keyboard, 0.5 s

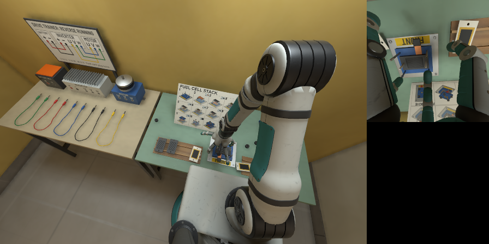R 210 840 341, 1 100 0, -30 0 96, 144, tips 0 -119 127, 69 -22 147, 69 95 129, 2 -4 136, -69 -22 147. Base. Camera 963, 0 86 51, 100 0 0

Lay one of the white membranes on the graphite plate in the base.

> a98 f1 s12 q31
